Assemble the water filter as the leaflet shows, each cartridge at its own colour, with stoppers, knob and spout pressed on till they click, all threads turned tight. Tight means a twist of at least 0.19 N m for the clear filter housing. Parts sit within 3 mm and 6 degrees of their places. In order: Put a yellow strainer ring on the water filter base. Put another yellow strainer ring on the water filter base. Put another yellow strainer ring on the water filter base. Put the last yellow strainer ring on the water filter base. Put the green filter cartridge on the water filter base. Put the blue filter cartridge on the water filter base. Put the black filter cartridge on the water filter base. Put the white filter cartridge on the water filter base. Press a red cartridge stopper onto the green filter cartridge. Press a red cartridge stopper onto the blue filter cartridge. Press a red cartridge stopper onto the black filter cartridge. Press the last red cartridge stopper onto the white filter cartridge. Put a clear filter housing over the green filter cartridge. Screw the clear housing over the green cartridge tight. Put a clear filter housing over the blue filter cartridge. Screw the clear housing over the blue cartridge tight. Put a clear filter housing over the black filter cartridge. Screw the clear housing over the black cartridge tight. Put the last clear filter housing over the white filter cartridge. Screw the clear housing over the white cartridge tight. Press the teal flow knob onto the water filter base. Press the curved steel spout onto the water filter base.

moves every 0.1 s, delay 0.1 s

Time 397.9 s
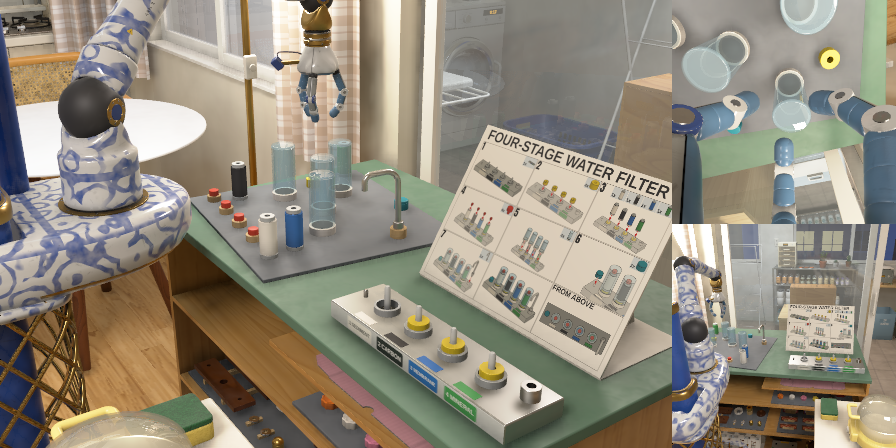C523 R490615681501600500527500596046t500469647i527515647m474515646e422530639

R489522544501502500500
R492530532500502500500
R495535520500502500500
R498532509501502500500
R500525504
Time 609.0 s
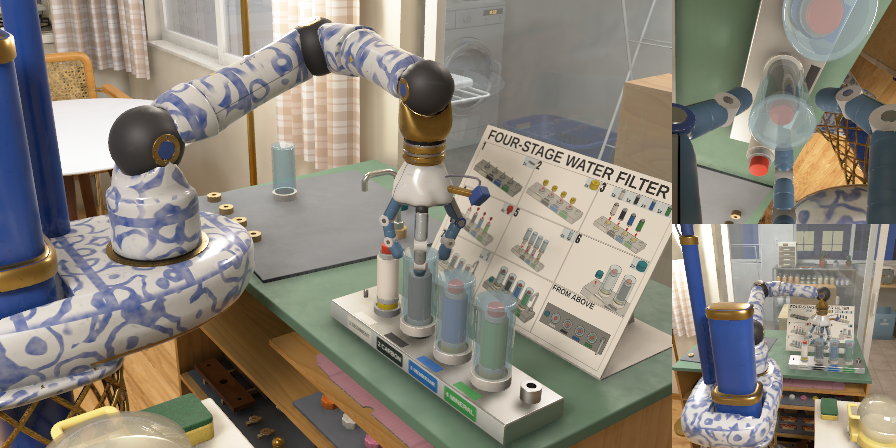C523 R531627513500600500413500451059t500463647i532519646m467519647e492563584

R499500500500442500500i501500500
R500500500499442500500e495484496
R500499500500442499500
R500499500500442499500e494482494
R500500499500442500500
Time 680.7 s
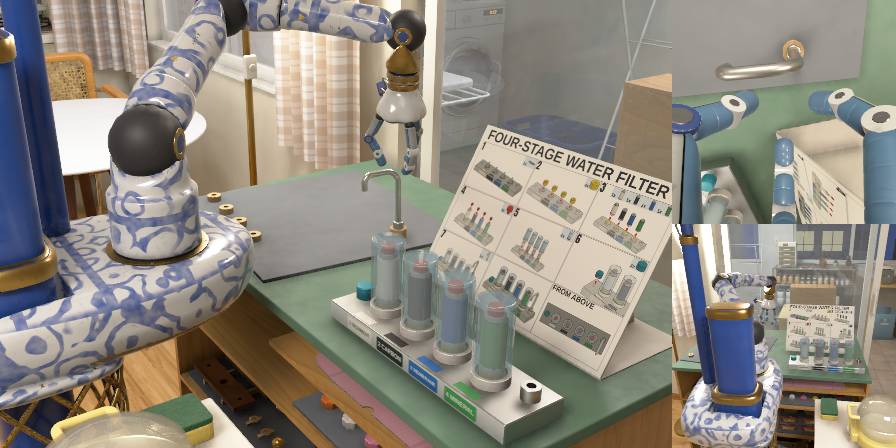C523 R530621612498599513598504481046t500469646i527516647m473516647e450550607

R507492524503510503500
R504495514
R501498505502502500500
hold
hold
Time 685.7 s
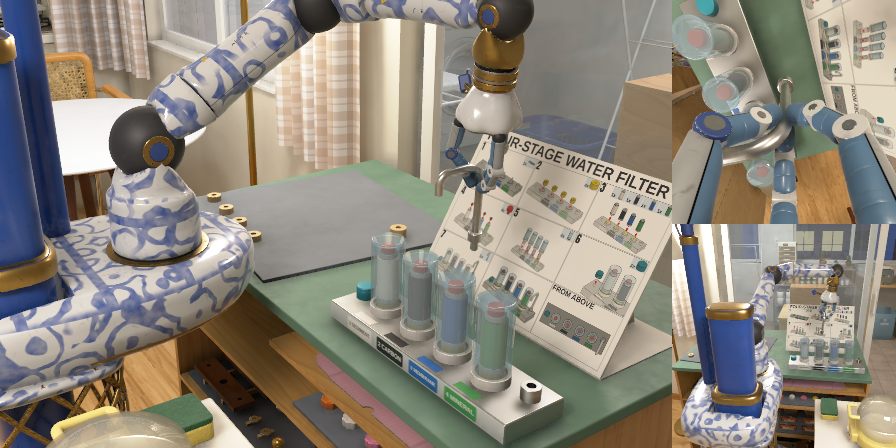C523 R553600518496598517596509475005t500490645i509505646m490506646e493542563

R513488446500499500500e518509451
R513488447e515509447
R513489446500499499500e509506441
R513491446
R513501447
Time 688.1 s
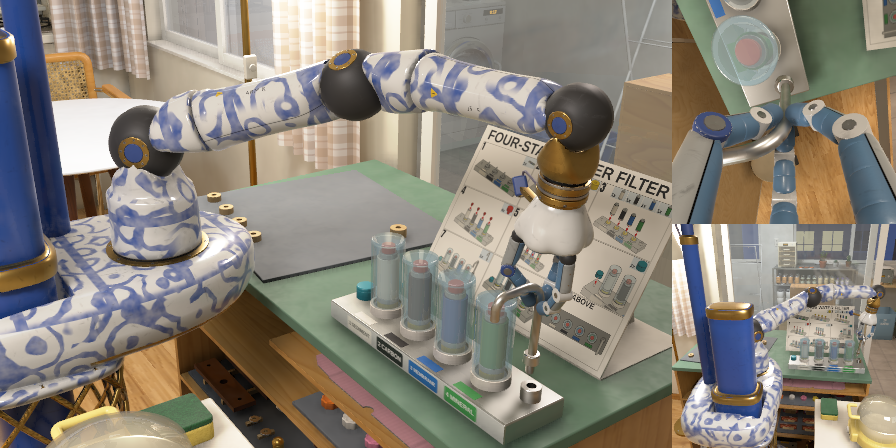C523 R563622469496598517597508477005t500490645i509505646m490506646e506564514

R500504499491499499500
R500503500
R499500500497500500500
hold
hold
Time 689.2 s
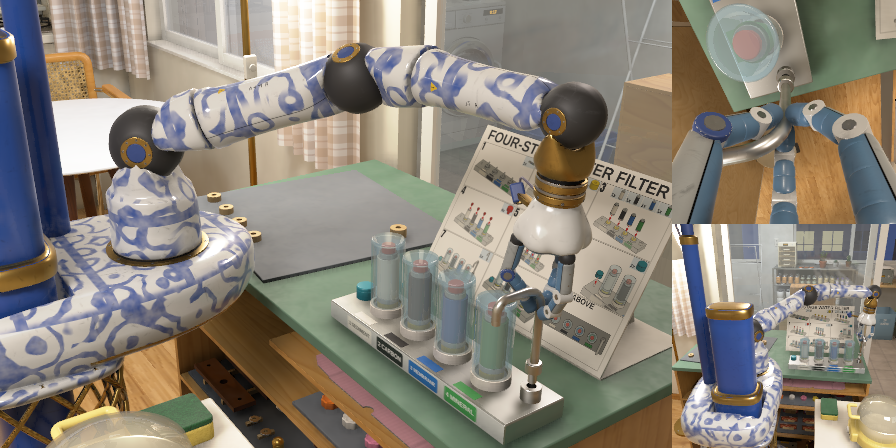C523 R564624468496600508597506478005t500490645i509505646m490506646e507563520

R500504500
R500504500t499530478i463480462m538476460
hold
hold
R500500501
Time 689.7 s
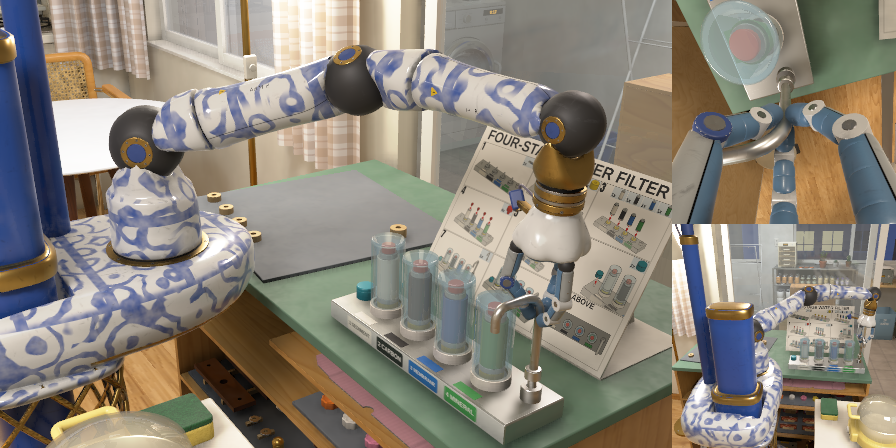C523 R563626468496600508597506478005t500490645i508505645m490506646e508563520

hold
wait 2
R500505501499499501500
R500510503498498501500
R500510503
R500508501499499500500
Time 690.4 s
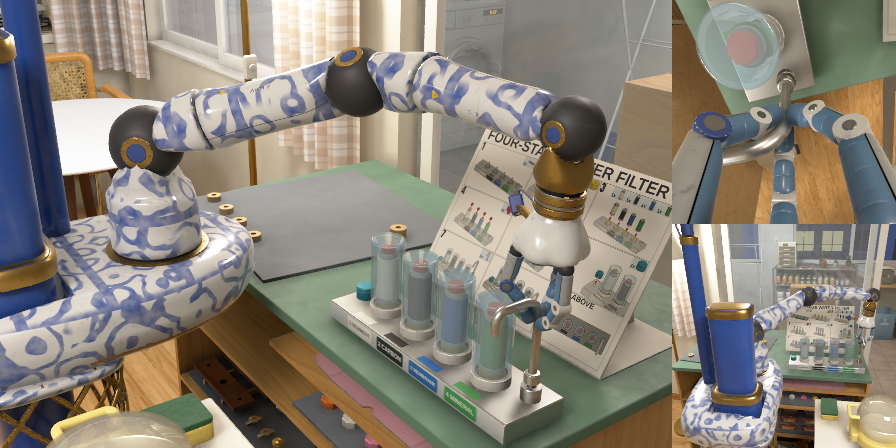C523 R563629469495600507598506479005t500490645i508505645m490506646e508564521

R500510499
R500513500
R501513500t500531477i464479464m538478462
hold
hold
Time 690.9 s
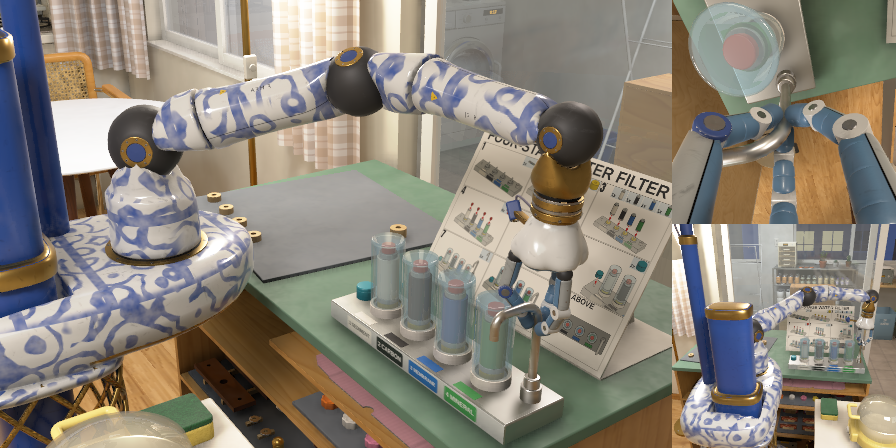C523 R563630469495600505598506480004t500490645i508505645m490506646e508565522

R500506500
R500501500
R500498500
R500495500
Rt500529479i466480467m537479465
Rt500530478i465480466m537479464
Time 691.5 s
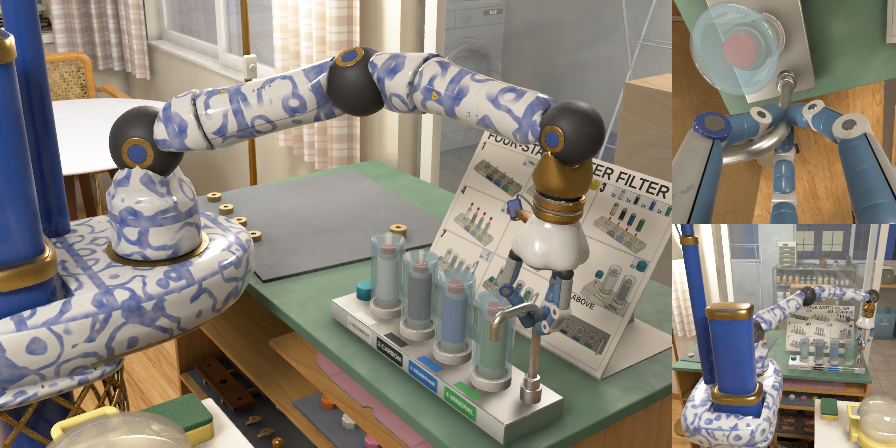C523 R563630469495600506598506480005t500490645i508505645m490506646e508564522

Rt500531476i464479463m538478461
hold
Rt500525483i470483474m531482473
R500498500t500509495i489494493m512493493
R500500500t500499500i501500500m500501500
Rt500499500i501501500m499501500
Rt500499500i501501500m499501500
Rt500499499i501501499m499501499
Rt500495500i505503500m496503500
R500498500t500491500i508505500m493504500
R500494500t500493501i506504501m495503500
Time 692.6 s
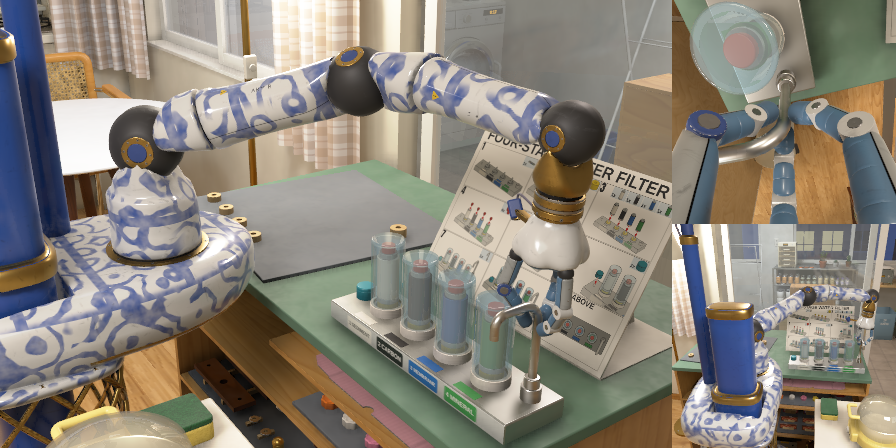C523 R564630469495600506598506480013t500486646i512507645m487508646e508564522

R500485500
R499475501e498493499
R497467503e496489501
R495464508i501500500
R488467519
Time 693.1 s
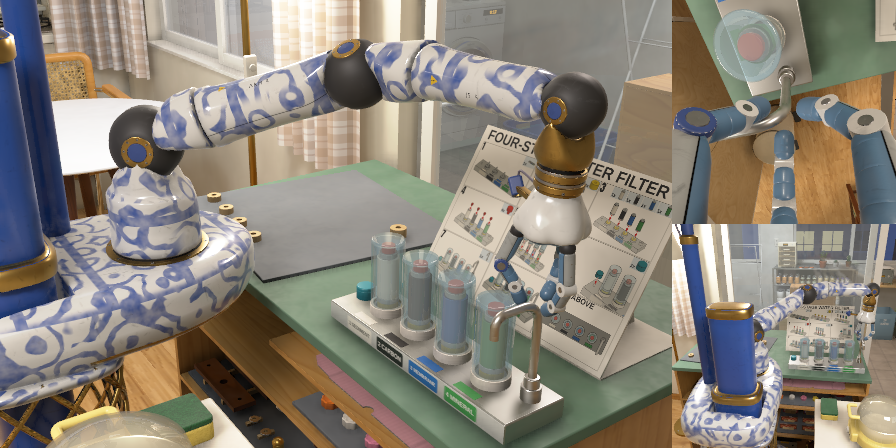C523 R563620470495600506598506480026t500479647i517510646m482511646e507561522

R481472530
R477478536e488473546
R476481536e486477544
R478485533e485480538
R481488529e485483531
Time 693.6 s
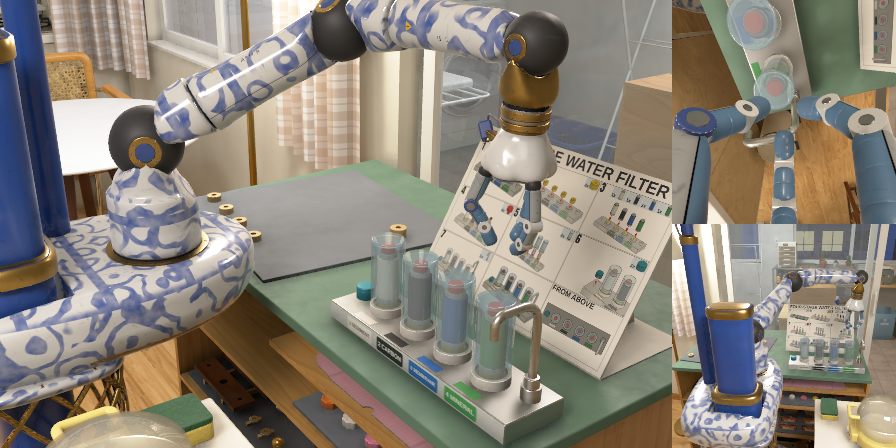C523 R555607482496600506598505479026t500479647i518510646m482511646e501547540

R485490524e487488524
R488493518
R493496510
hold
hold
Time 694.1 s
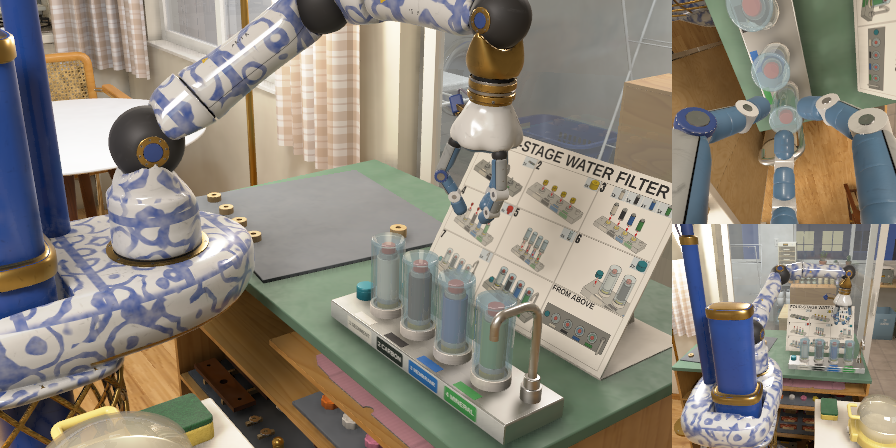C523 R547601496496600506598505480026t500479647i518510646m482511646e495540552

hold
hold
R500500500
hold
hold
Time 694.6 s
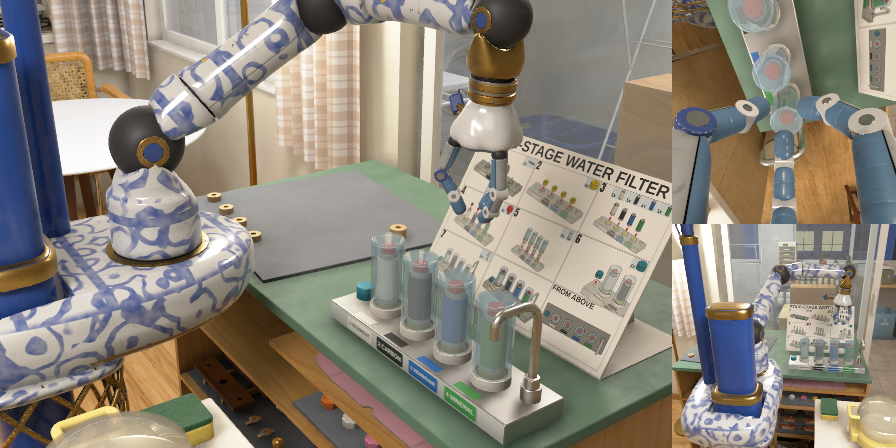C523 R547601496495600506598506480026t500479647i518510646m482511646e495541552

hold
hold
hold
hold
hold
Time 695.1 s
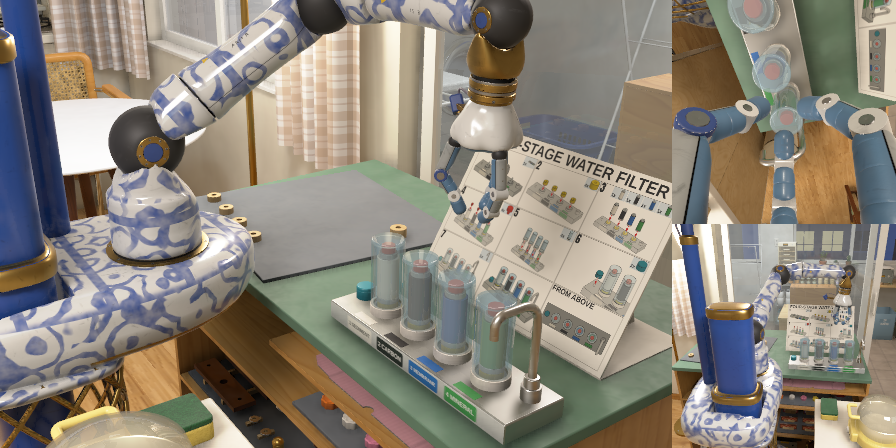C523 R547601496495600506598506480026t500479647i518510646m482511646e495541552

done
